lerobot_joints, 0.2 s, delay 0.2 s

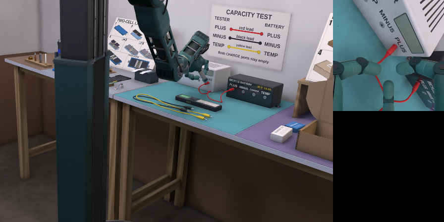R joints -71 29 86 28 -88 66, 246 567 80, 37 57 -74, 93 -15 34, 27, tips 0 -22 136, 19 11 137, -19 11 136. Torso joints 641. Base. Camera 354 -1216 512, -14 94 -32, 98 17 7
{"j1.pos": -71.0, "j2.pos": 29.3, "j3.pos": 85.9, "j4.pos": 28.1, "j5.pos": -88.5, "j6.pos": 66.3, "grip.pos": 18, "thumb_x.pos": 0.0, "thumb_y.pos": -21.7, "thumb_z.pos": 136.4, "index_x.pos": 19.3, "index_y.pos": 11.1, "index_z.pos": 136.9, "middle_x.pos": -18.5, "middle_y.pos": 10.7, "middle_z.pos": 136.2, "t1.pos": 640.9, "forward.pos": 0.0, "left.pos": 0.0, "turn_left.pos": 0.0}

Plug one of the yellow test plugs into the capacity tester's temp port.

{"j1.pos": -74.8, "j2.pos": 22.0, "j3.pos": 106.1, "j4.pos": 13.9, "j5.pos": -98.8, "j6.pos": 97.2, "grip.pos": 18, "thumb_x.pos": 0.0, "thumb_y.pos": -21.9, "thumb_z.pos": 136.3, "index_x.pos": 18.6, "index_y.pos": 10.3, "index_z.pos": 136.7, "middle_x.pos": -18.7, "middle_y.pos": 10.8, "middle_z.pos": 136.5, "t1.pos": 640.9, "forward.pos": -0.1, "left.pos": 0.0, "turn_left.pos": 0.0}
